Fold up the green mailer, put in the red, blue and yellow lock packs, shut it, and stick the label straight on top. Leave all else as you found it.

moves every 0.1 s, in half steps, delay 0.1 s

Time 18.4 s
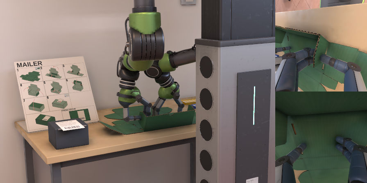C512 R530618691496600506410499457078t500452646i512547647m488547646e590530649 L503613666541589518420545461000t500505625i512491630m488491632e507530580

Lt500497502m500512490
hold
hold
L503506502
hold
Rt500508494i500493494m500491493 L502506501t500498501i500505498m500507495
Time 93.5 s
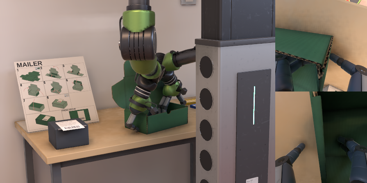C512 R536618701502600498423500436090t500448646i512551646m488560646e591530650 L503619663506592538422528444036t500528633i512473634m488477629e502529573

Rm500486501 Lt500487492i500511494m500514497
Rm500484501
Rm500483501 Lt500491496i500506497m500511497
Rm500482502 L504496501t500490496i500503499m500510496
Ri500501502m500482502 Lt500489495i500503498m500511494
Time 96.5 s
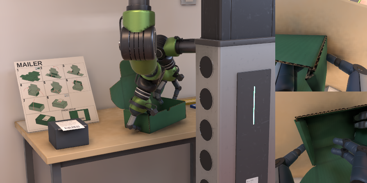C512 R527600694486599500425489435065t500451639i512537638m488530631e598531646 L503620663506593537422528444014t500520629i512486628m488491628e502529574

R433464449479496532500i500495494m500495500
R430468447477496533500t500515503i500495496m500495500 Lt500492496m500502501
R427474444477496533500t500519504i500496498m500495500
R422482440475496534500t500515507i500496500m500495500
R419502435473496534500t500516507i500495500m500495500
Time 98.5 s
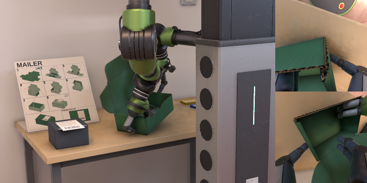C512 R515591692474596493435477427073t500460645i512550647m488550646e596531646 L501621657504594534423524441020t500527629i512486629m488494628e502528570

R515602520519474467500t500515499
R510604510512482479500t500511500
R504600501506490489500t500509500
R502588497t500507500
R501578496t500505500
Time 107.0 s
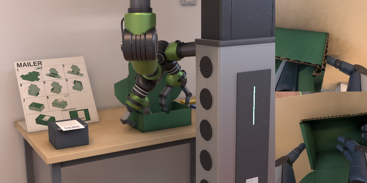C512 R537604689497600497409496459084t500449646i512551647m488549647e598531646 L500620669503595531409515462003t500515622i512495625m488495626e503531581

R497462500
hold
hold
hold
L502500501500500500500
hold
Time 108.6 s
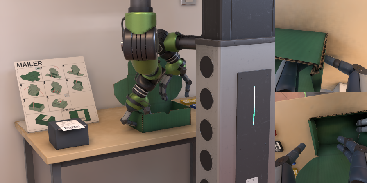C512 R538594692500600502409501458085t500449646i512551646m488550646e599531645 L499620669501595530409514461003t500513622i512493627m488494628e503530581

hold
hold
R493500499499498507500t500505500i500495500m500495500 L497520485
R488500498498496516500
R481502498494496523500t500505500i500495500m500495500 L498522486
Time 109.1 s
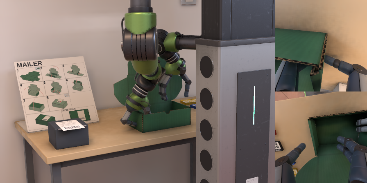C512 R537594692499600502409500458081t500450646i512549646m488549646e599531645 L499620669501595530409514461003t500513622i512493627m488494628e503530581

R476502498490498525500t500505498i500495498m500495498 L500522487
R476504498489498527500t500505496i500495496m500495496 L501522486
R476504498489498527500t500506493i500493493m500494493 L501522486
R476504498490498525500t500505493i500495493m500495493
R476502498492498527500t500505493i500495493m500495493
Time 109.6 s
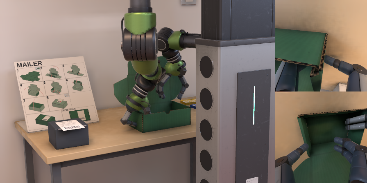C512 R532595691481598495412481457063t500459641i512539641m488540641e602531644 L499621669501595530409514461003t500513622i512493627m488494627e503530581

R476502498492498527500t500505493i500496493m500495493
R477502500490498528500t500505493i500495493m500495493
R477504500490498528500t500505494i500495494m500496494
R477504500490498528500t500504497i500495497m500496497
R476504498492498527500t500504499i500496499m500496499
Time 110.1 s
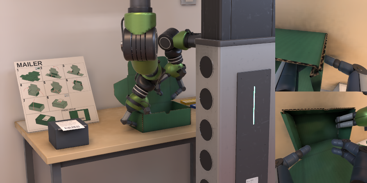C512 R527595691464592488418462457048t500467631i512532631m488532631e604531643 L499621669502595530409514461002t500513622i512493627m488494627e503530581

R476502498492496527500t500504500i500495500m500495500
R470504496492496527500t500506500i500495500m500495500
R464504494492498527500t500506500i500495500m500495500
R456506488494498523500t500506499i500495500m500495500
R448506484495498519500t500506500i500495500m500495500
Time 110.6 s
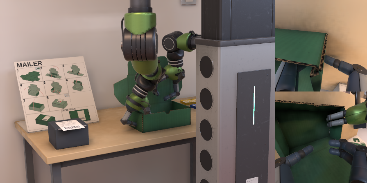C512 R521596691448583482427446459034t500474630i512525631m488525631e606531642 L499621669502595530409514461002t500513622i512493627m488494627e503530581

R445508479497498513500t500506500i500495500m500495500
R443508478498500509500t500505500i500495500m500495500
R443508478499500507500t500506500i500495500m500495500
R442508477501500506500t500506500i500495500m500495500
R442506477501500506500t500505500i500495500m500495500 L503522487
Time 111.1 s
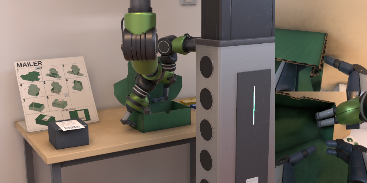C512 R510598687441579480432439459019t500482630i512518631m488518631e603531644 L499621669502595530409514461002t500513622i512493627m488494627e503530581

R442506477501500506500t500505500i500495500m500495500
R443508475t500506500i500495500m500495500
R443508475501498506500i500495500m500495500
R447512473t500505500i500495500m500495500
R454510474t500505500i500495500m500495500
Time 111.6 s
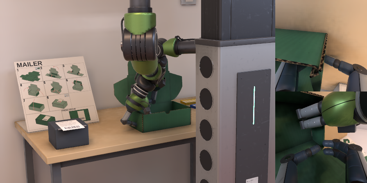C512 R498599682439577480434437459004t500490630i512511631m488511631e597531647 L499621669502595530409514461002t500513622i512493627m488494627e503530581

R469508481i500495500m500495500
Ri500495500m500495500
Rt500505497i500496498m500496498
Rt500511492i500492495m500492495
Rt500513490i500491494m500491494
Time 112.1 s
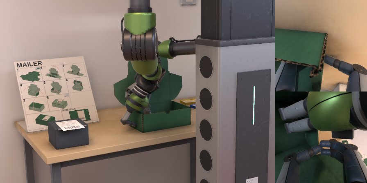C512 R493601679438576480435437458000t500496629i512505630m488505630e593531648 L499621669502595530409514461002t500513622i512493627m488494627e503530581

Rt500509493
Rt500504497i500496498m500496498
Rt500501500i500499500m500499500
R500500500t500497501i500502501m500502501
Rt500498501m500502501
hold
R501500498
Rm500499500
Ri500499500
Rt500501500
R500502500
R502506501
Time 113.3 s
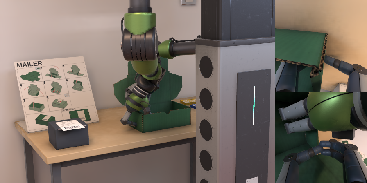C512 R493601679438576480435436458000t500496628i512505630m488505630e593531648 L499621669502595530409514461002t500513622i512493627m488494627e503530581

R500510503
R502512501
R500514500500502500500
R501516498
R501518498
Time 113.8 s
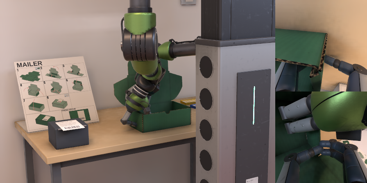C512 R493603679438576480435436459000t500496628i512505630m488505630e592530648 L499621669502595530409514461002t500513622i512493627m488494627e503530581

R503520500t500504498i500496498m500497498
R504522501t500510494i500491495m500492495 L502524488
R504526501t500514489i500485492m500487492 L502526488
R507530501m500487492 L502528488
R509532502t500510492i500486494m500489493 L502528488
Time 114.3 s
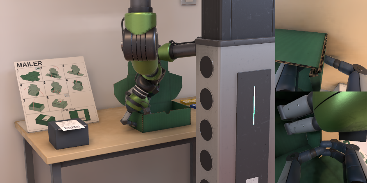C512 R492604679438576480435436459000t500502625i512507628m488504629e592530648 L499621669502595530409514461002t500513621i512493627m488494628e503530581

R510534503t500506496i500488497m500491496 L502528488t500491499m500513494
R512536504t500504498i500490499m500493498
R512538504t500501500i500491500m500495499 L502528488
R510538503t500499501i500492501m500496500
R509538502t500497503i500494502m500497501
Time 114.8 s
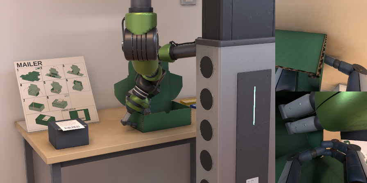C512 R493605680437575480435436459000t500503625i512509627m488506628e591530649 L499622669501595530409514461002t500512621i512493628m488493628e503530582

Rt500495504i500494503m500498502
Rt500496503m500497501
Rt500497502i500492502
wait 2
R515496507t500493507i500495503m500500504 L502520491t500496499i500506498m500507497
R527456514501500496500t500469521i500519519m500523518 L501514493t500501500i500501500m500501500
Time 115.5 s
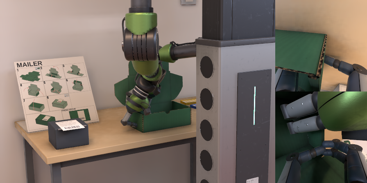C512 R493605680437575480436435459000t500502625i512511628m488508629e592530649 L499622669501595530409514461002t500512621i512493628m488494628e503531582

R560432525503500490500t500439522i500544520m500547519 L501508496i500499500m500499500
R588414534507502485500t500436514i500558513m500560512 L500500500t500502501i500498500m500498500
R618418535510502478500t500454502 L500494500t500503501i500497501m500497500
R632428534511504473500t500475496i500525497m500525497 L501492498t500510504i500487502m500488501
R643456535509506469500t500490497 Lt500519509i500482502m500480501
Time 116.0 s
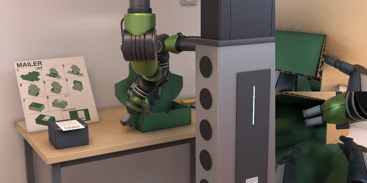C512 R505594685443581483430442458110t500436649i512564649m488563649e600532645 L499622669502596529409513460007t500515621i512490628m488491629e503531582

R652486534507510469500 L501490498i500482502m500483501
R659508535504510470500 L502454501t500509504i500490501
R662518535505512471500 L503408500t500500501i500496501
R663522536505512471500 L503370500t500497500
R665522534507512469500 L499362494501498498500t500497500
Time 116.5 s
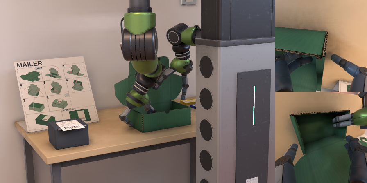C512 R535591693460591489418459460126t500427646i512572647m488572647e611531637 L499615669501596529409513460042t500532630i512472630m488472630e503530579

R665524534507512469500 L468388479501488493500
R665524534507512469500 L430426462501474486500
R665524534504512470500 L402456447502464478500
R663524536504512470500 L388468441503460477500
R662522535505512468500 L387472440504458475500
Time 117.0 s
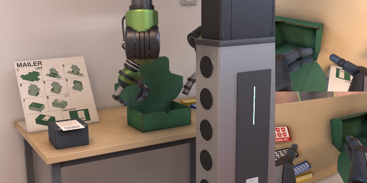C512 R568595701477597495409477465126t500427646i512572647m488572647e615529627 L491595665505595530415519451040t500529630i512472631m488472630e506529571

R660528533507512469500 L387472440503458477500
R647544530505512471500 L386474437503456477500
R628560526504510475500 L391474441502460478500
R586552517504506483500 L420482456502470484500
R547532509
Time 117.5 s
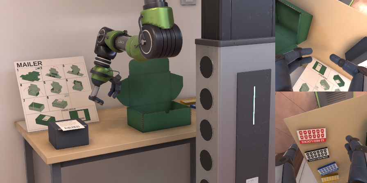C512 R599602708495600499404495473126t500427646i512572647m488572647e610529623 L469589653512593535437534430040t500529630i512472631m488472630e518528572

R519514502
hold
hold
hold
hold
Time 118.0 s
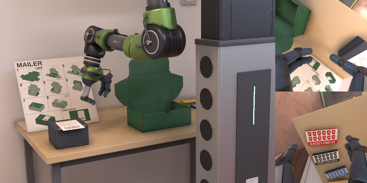C512 R605606709500600500404500474126t500427646i512572647m488572647e609529623 L463588650513592536444537426040t500529630i512472631m488472630e520528575

hold
L498502499
hold
hold
L500500497
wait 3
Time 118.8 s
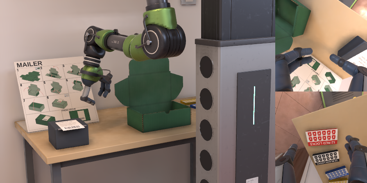C512 R605606709500600500404500474126t500427646i512572647m488572647e609529623 L463588649513592536444537426040t500529630i512472631m488472630e520528575

Rt500499500m500501500
Ri500501500m500502500
Rt500499500i500502500
Rt500499500
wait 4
R500530500t500503501i500498501m500498501
R499560502t500507503i500495502m500495502
R499576502t500502501i500498501m500498501
R497570500t500505502i500495501m500496501
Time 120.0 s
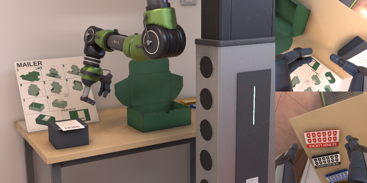C512 R605612709500600500404500474126t500429647i512572648m488572648e609529625 L463588649513592536443537426040t500529630i512472631m488472630e520528575

R497546500t500508502i500493502m500494502
R498524499t500509503i500493502m500493502
hold
Rt500502500i500499500m500498500
hold
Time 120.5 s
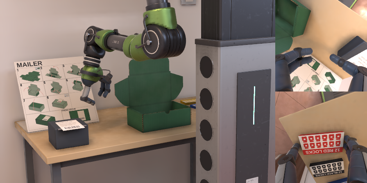C512 R604619709500600500404500474119t500432648i512568649m488568649e608530628 L463588649513592536443537426040t500529630i512472631m488472630e520528575

Rt500503500i500498500
Rt500508502i500494501m500494501
Rt500511503i500492502m500492502
Rm500491502
Rt500511502i500492502
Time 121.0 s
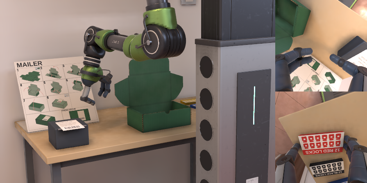C512 R604619709500600500404500474116t500434648i512567648m488567648e608530628 L463588649513592536443537426040t500529630i512472631m488472630e520528575

hold
hold
Rt500508501i500493501m500493501
hold
hold
Rt500508501i500493501m500493501
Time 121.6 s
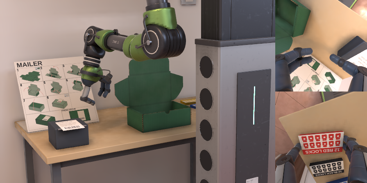C512 R604618710500600500404500474108t500438648i512564649m488564649e608530628 L463588649513592536444537426040t500529630i512472631m488472630e520528575

R501482498
R501434498
R490388497500498500500t500508501i500493501m500493501
R469362488
R435378476500494500500
R398418464500492500500t500508501i500493501m500493501
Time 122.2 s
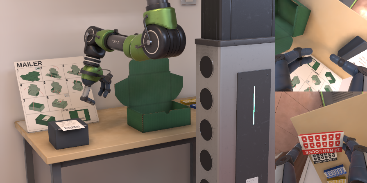C512 R602603709500600501404500473105t500440648i512562648m488562648e610529624 L463588650513592536443537426040t500529630i512472631m488472630e520528575

R370456458500492500500
R355482454499490502500t500509501
R349492451499490502500
R348496450499490502500
R348498450499490504500i500492501m500492501
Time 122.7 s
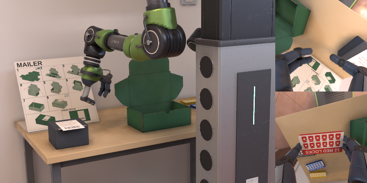C512 R576595701501600501406501467105t500440648i512562648m488562648e616530628 L463588650513592536443537426040t500529630i512472631m488472630e520528575

R349498449502486507500
R349498449503482510500
R349498449504480514500
R349498449503480515500
R349502449502484514500
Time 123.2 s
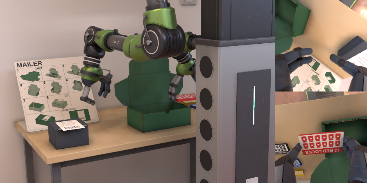C512 R545594691496600504410498457105t500440648i512562648m488562648e609531640 L463588650513592536443537426040t500529630i512472631m488472630e520528575

R363526454498490506500
R386566463494498495500
R420596475492504488500
R457606486493508487500
R482594493495506491500
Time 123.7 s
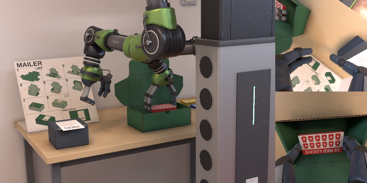C512 R522605684497600501411498454105t500440648i512562648m488562648e590530647 L463588649513592536444537426040t500529630i512472631m488472630e520528575

R498576496
R502552497
hold
R503512500
hold
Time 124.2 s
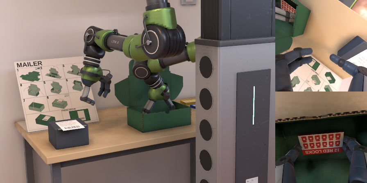C512 R521618683500600500410500456105t500440648i512562648m488562648e581528650 L463588649513592536444537426040t500529630i512472631m488472630e520528575

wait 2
Rt500508501i500494501m500494501
Rt500503500i500498500m500498500
Rt500499500i500501500m500501500
R501502498t500498500i500502500m500502500
Rt500496501i500503501m500503501
Rt500496501i500504501m500504501
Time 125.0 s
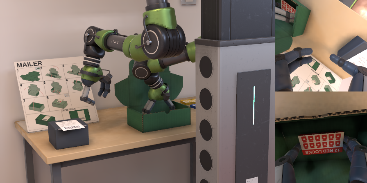C512 R520618683500600500410500456109t500438647i512564648m488564648e580528651 L463588649513592536444537426040t500529630i512472631m488472630e520528575

R504502498500500500500t500491500i500507500m500507500
Rt500488498i500508499m500507499
Rt500488496i500507498m500507498
Rt500490496i500505498m500505498
R503492500t500499499i500500499m500501499
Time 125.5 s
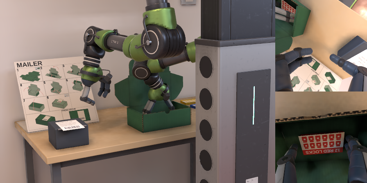C512 R521618683500600500410500456126t500426646i512573647m488573647e580528651 L463588649513592536444537426040t500529630i512472631m488472630e520528575

R501448498502498504500t500507503i500495502m500496502
R504396501503494510500t500514505i500491503m500491503
R525362507508490516500t500512504i500491503m500491503
R553356520509486517500t500496498i500503498m500503498
R594392536507492508500t500496499i500503499m500503499
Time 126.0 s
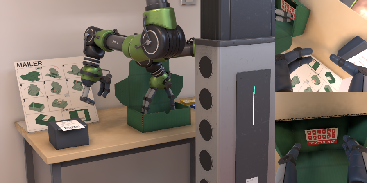C512 R522603684494600502412496453113t500435649i512566649m488566649e588530648 L463588649513592536444537426040t500529630i512472631m488472630e520528575

R625436551501498496500t500492496i500506497m500506497
R645474562496504486500t500496498
R652494565494506485500i500502499m500502499
R654502567494506488500
R657504566497504490500
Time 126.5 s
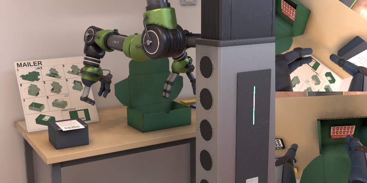C512 R547592695497600501412497452126t500427646i512572647m488572647e606531642 L463588650513592536444537426040t500529630i512472631m488472630e520528575

R656504568499500494500
R652504573
R632504595502496497500
R604502619502494497500
R563506645502490497500
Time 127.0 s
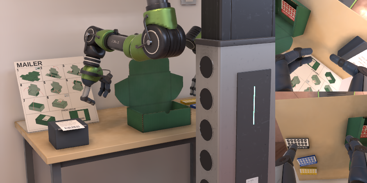C512 R575593711499600499412499452126t500426645i512572647m488572647e612531633 L463588649513592536443537426040t500529630i512472631m488472630e520528575

R529510659502488497500
R500518664502488497500
R483530663501486498500
R476554652503486500500
R472572634503486500500
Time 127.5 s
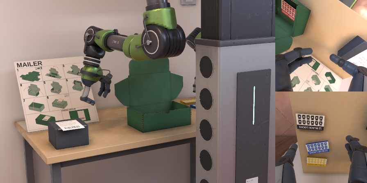C512 R579597742500600499416499445126t500426645i512572647m488572647e600531651 L463588650513592536443537426040t500529630i512472631m488472630e520528575

R480560592
R488536550
hold
hold
hold
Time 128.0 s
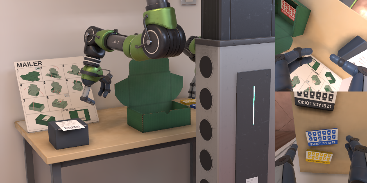C512 R576607757500600500419500441126t500426645i512572647m488572647e593527669 L463588650513592536443537426040t500529630i512472631m488472630e520528575

hold
R498530499
R497558498500498500500
R495576496
R495570496
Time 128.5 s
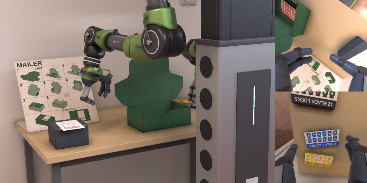C512 R575612757500600500420500441126t500426645i512572647m488572647e592527670 L463588650513592536444537426040t500529630i512472631m488472630e520528575

R498546496
hold
R501506498502498501500
hold
hold
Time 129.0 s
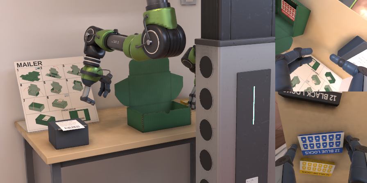C512 R575619756500600500420500440126t500426645i512573647m488573647e591525674 L463588649513592536443537426040t500529630i512472631m488472630e520528575

R501502498500500500500
Rt500505500i500495500m500495500
hold
Rt500505500i500494500m500495500
Rt500506501i500494501m500494501
Rt500506501i500493501m500493501
Rt500506501i500493501
Rt500506501i500493501m500493501
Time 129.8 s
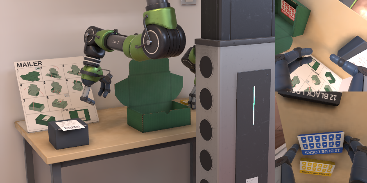C512 R575619757500600500420500440120t500431645i512568646m488568646e591525674 L463588649513592536443537426040t500529630i512472631m488472630e520528575

Rt500505500i500493500m500494500
Rt500505500m500494500
Rt500505500i500493500m500494500
Rt500506500i500492501m500493501
Rt500501500i500497501m500492501
Rm500497501
Rt500507502i500493502m500493502
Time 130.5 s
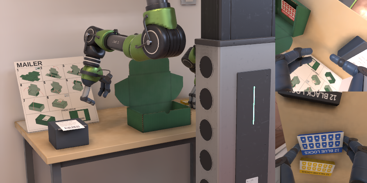C512 R575619757499600500420499440107t500438645i512562645m488562646e591525674 L463588649513592536443537426040t500529630i512472631m488472630e520528575

Rt500514502i500489502m500490502
Rt500518502i500485502m500487502
Rm500487502
Ri500485502m500486502
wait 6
R502476497
R502428497
